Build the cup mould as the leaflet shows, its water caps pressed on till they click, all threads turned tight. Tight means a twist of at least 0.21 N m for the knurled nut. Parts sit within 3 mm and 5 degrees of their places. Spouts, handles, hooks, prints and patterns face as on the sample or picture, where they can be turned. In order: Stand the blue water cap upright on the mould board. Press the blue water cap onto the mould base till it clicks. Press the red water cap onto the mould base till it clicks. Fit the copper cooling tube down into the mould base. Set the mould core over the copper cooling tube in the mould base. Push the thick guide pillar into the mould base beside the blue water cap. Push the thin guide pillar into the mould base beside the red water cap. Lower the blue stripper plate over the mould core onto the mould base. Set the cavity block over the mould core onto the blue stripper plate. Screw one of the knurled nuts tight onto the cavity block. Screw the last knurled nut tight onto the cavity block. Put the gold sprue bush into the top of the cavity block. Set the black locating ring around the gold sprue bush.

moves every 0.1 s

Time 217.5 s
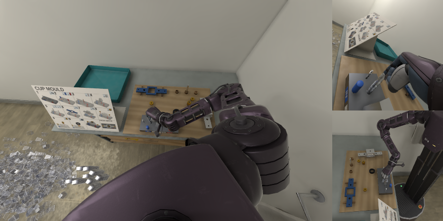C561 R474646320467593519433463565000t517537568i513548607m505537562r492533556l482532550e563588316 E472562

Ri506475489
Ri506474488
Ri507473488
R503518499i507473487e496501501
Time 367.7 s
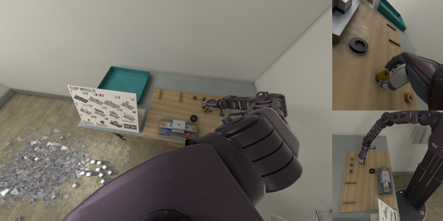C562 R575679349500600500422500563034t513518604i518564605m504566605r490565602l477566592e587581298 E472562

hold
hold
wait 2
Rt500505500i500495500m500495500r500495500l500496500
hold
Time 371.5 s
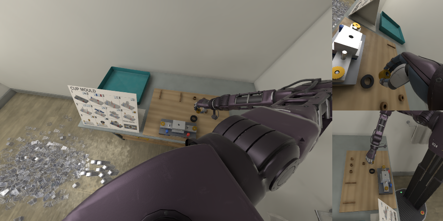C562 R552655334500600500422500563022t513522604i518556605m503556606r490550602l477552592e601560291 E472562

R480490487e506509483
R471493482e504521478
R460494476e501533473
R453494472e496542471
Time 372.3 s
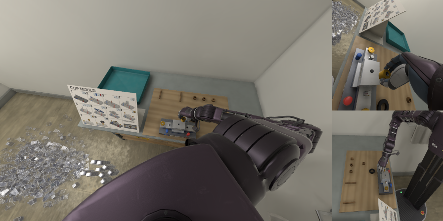C562 R525650318500600500422500563022t513522604i518556605m503556606r490550602l477552592e598584273 E472562

R484508490e490518492
R492506495e495509496
Re499503499
hold
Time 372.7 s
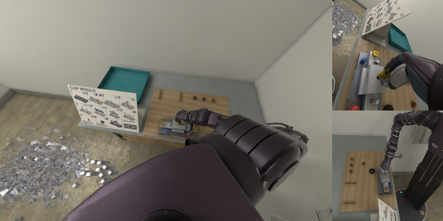C562 R520653314500600500422500563022t513522604i518556605m503556606r490550602l477552592e595589271 E472562

hold
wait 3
Rt500510498
hold
hold
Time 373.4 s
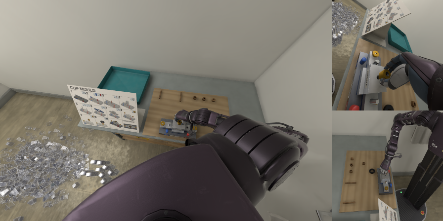C562 R520653314500600500422500563022t512522604i518556605m503556606r490550602l477552592e595589271 E472562

R498500500501500500500
R498500499502500501500
R498500498503500501500
R498500498
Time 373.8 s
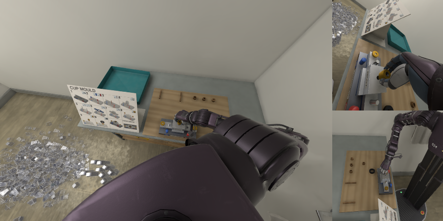C562 R520653314499600502422498563022t512521604i518556605m503556606r490550602l477552592e595590269 E472562

R498502499502500500500
R499504500
R499505500
R499505500
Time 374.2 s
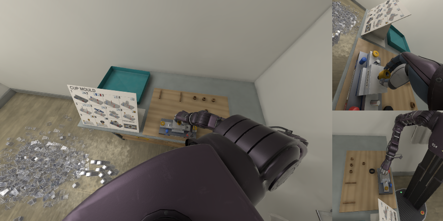C562 R519654313499600504422497563022t512521604i518556605m503556606r490550602l477552592e594591268 E472562

R498504500
R499504500
hold
hold
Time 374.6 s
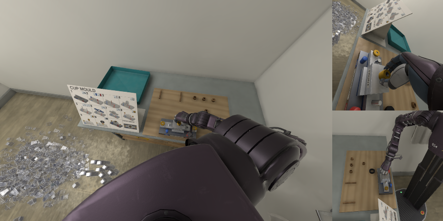C562 R519656314499600504422497563022t512521604i518556605m503556606r490550602l477552592e594591267 E472562

hold
hold
hold
R498502500
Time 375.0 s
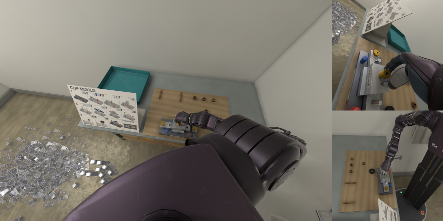C562 R519656314499600504422497563022t512521604i518556605m503556606r490550602l477552592e594591267 E472562

R498504500
R499505500
R499505500
hold
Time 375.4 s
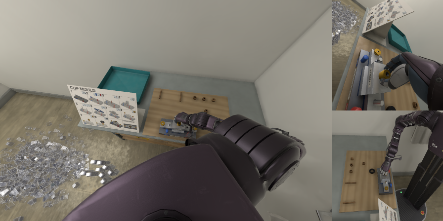C562 R519658313499600504422497563022t512521604i518556605m503556606r490550602l477552592e593592267 E472562

R498502500
hold
R499500500
hold
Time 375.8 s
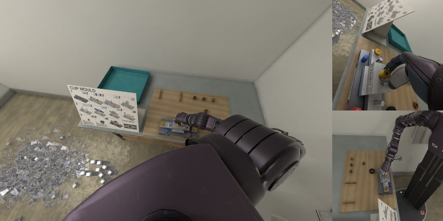C562 R519658313499600504422497563022t512521604i518556605m503556606r490550602l477552592e593593267 E472562

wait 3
R499501500
hold
hold
Rt501508499i499494499
Rt500503500i500498500m500499500
Rt500499500i500501500m500501500r500501500l500501500
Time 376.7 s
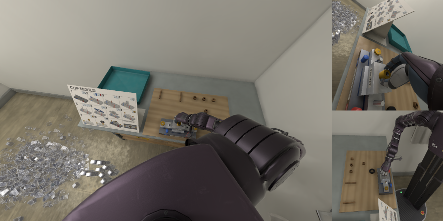C562 R519658314499600504422497563022t512521605i518556605m503556606r490550602l477552592e593593267 E472562

Rt500497500i500503500m500503500r500504500l500504500
Rt500495500i500505500m500505500r500506500l500506500
Rt501491500i500510500m500510500r500514500l500514500
Rt501494500i500507500m500508500
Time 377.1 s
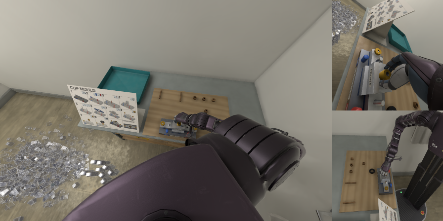C562 R519658313499600504422497563032t512516605i518562606m503561606r490557603l477559592e593593267 E472562

Rr500509500l500509500
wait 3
Rm500499500
Rt500501500
hold
hold
R499494500t500489500i500511500m500512500r500512500l500509499
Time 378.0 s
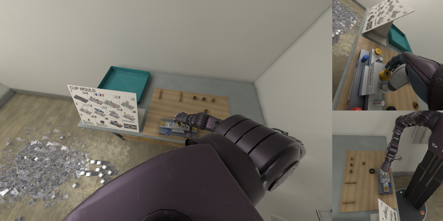C562 R519658314499600504422497563040t513513605i518566606m503565606r490566603l477568592e593593267 E472562

R500488501t500486500i500514500m500514500r500514500l500511498
R504486503503500500500
R511489507507499501500r500506499l500505498
R521496513512498500500
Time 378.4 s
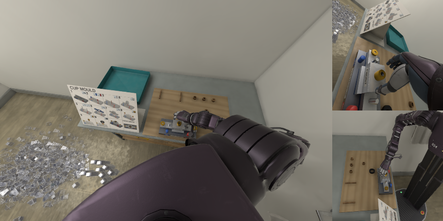C562 R521654315498600508422494562066t513500605i518580606m503579606r490579602l477578590e595589266 E472562

R530504518514496499500l500502499
R537512523513495497500
R539517526509495495500l500501500
R538523527503495495500
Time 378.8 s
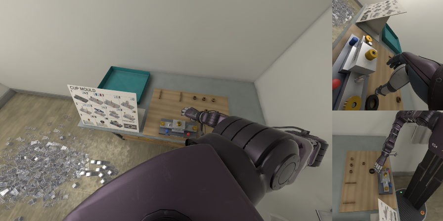C562 R535657324500597524418486555068t513499605i518580606m503579606r490580602l477581589e599583266 E472562

R534526525497494495500
R526526520493495497500
R517523515491496499500
R512521510490498500500
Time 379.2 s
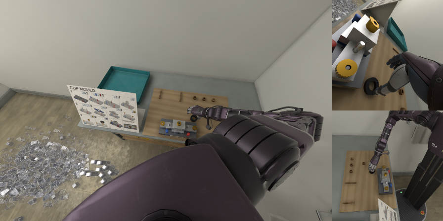C562 R546668332502598518414493550068t513499605i518580606m503579606r490580602l477581589e598577282 E472562

R510519508490498500500
R508518505490499501500
R505515503491499501500
R502512500492499501500
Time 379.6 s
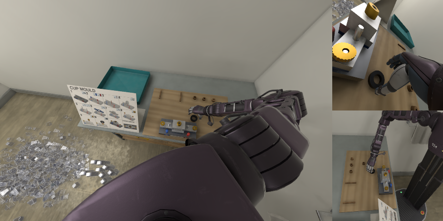C562 R550675334501600505413498549068t513499605i518580606m503579606r490580602l477581589e592574297 E472562

R500507499
R499504498497499500500
hold
hold
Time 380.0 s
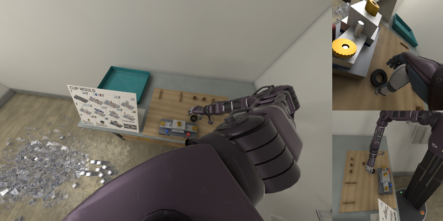C562 R550677334500600500412500548068t513499605i518580606m503579606r490580602l477581589e590574301 E472562

hold
hold
hold
hold
R499499499
hold
R499499499
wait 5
R499503500t500501500r500496500l500497501
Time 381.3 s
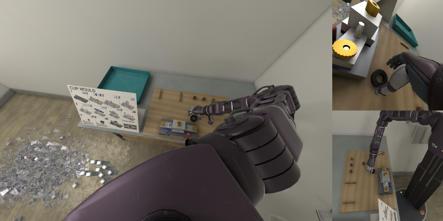C562 R550677334500600500412500548068t513499605i518580606m503579606r490580602l477581589e590574301 E472562

R499507500t500506500i500498500m500499499
R499512500t500501500i500501500m500500499
R499514500t500505500i500498500m500498499
R499513500t500501500i500497500m500498500
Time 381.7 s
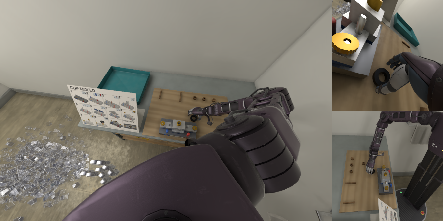C562 R550681334500600500412500548064t513502605i518580606m503579605r490577602l477578590e588578301 E472562

R499510500t500504500i500499500
Rt500499500i500498500
hold
hold
Rt500504500i500497500m500495501r500495500l500492501
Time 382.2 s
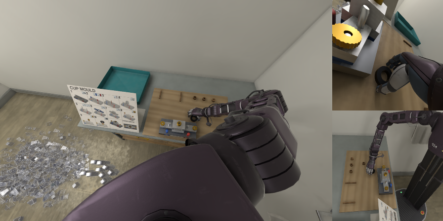C562 R550684334500600500412500548061t513503605i518576606m503577605r490577602l477578590e586580301 E472562

Rt500504500i500497500l500491501
Ri500496500m500495500r500495500
R499500499t500504500i500497500m500495500r500495500l500494500
Ri500496500m500495500r500495500l500494500
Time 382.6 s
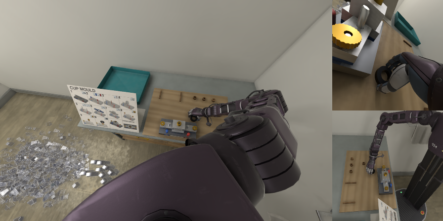C562 R550684334500600500412500548052t513507605i518572606m503571605r490571602l477568591e586580301 E472562

Rt500504500i500496500m500495500r500495500l500494500
Rt500499500i500496500m500495500r500495500l500494500
Ri500496500m500499500r500495500l500495500
Ri500495500r500495500l500495500
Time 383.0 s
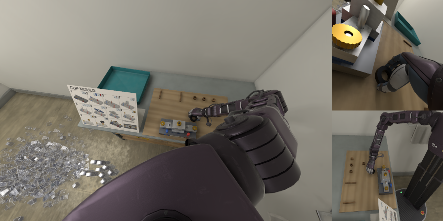C562 R550684334500600500412500548048t513507605i518568606m503567606r490565602l477561591e586580301 E472562

Ri500495500r500495500l500495500
Rt500502500i500499500m500499500r500498500l500503500
Rt500507499i500498499m500497499
Rt501512499i500496499m500496499
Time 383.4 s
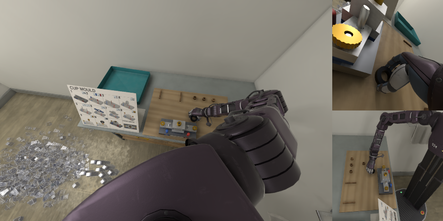C562 R550684334500600500412500548047t513507605i518566606m503566606r490561602l477561592e586580301 E472562

Rt501513499i500494499
hold
Rt500513499i499491499m501494499r500498500l500498500
hold
Rr500497500
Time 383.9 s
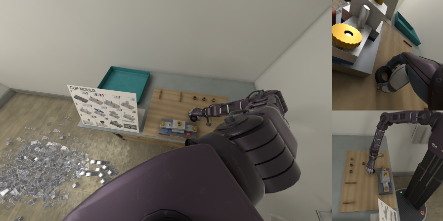C562 R550684334500600500412500548044t513509604i518565605m503566605r490561602l477561591e586580301 E472562

hold
hold
R499492500
R499483499
R498470498
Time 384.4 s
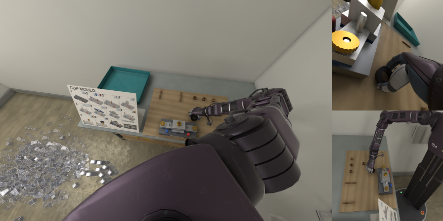C562 R550680334500600500412500548044t513508604i518565605m503565605r489560602l477560591e588578301 E472562

R494461496
R487453492
R480449487
R471452479
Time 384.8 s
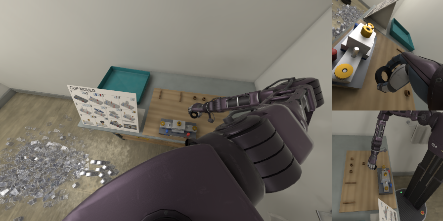C562 R545661331501600500412500548044t513508604i518565605m503565605r489560602l477560591e595564299 E472562

R464458474
R457468471
R454476471
R456487472
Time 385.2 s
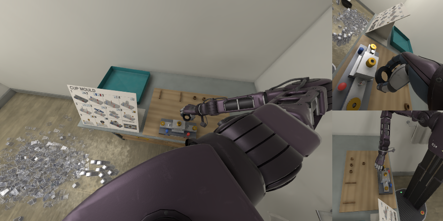C562 R528650320501600500412500548044t513508604i518565605m503565605r489560602l477560591e598561296 E472562

R462497476
R472505483
R483508489
R492506495
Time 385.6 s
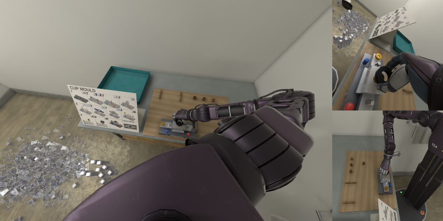C562 R519651314500600500412500548044t513508604i518565605m503565605r489560602l477560591e596572294 E472562

R497503498
hold
hold
hold
R499500499501500500500
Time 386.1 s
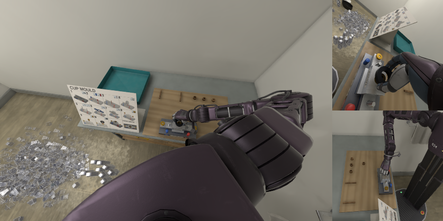C562 R519652313500600500412500548044t513508604i518565605m503565605r489560602l477560591e595573293 E472562

R499501499502500500500
R499502499
R499504499t499514499i500493499m500495499
R499505499
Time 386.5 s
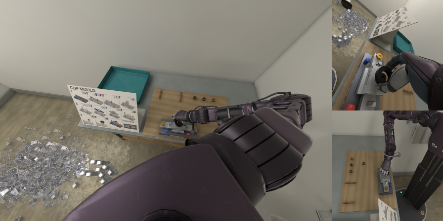C562 R519653313500600502412499548044t513508604i518565605m503565605r489560602l477560591e595574293 E472562

R499505500
R500504500
R499503500
R499502499
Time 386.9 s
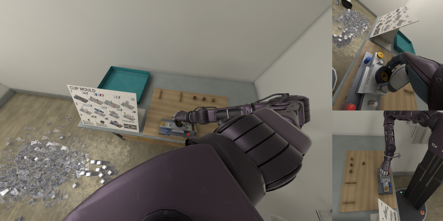C562 R519655313500600502412499548044t512508605i518565605m503565605r489560602l477560591e595575292 E472562

hold
hold
hold
R499502500
R499505500e498501502
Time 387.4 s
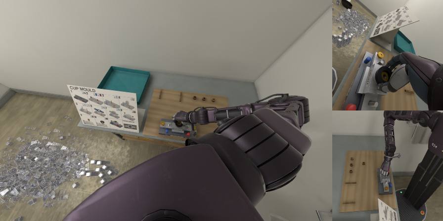C562 R519655313500600502412499548044t512508605i518565605m503565605r489560602l477560591e595575292 E472562

R499507500
R499506500
R499505500
R499504499
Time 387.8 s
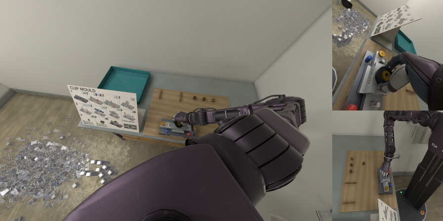C562 R519658313500600502412499548044t512508605i518565605m503565605r489560602l477560591e594577292 E472562

R499503499t501514498r501497499
hold
hold
R499500500
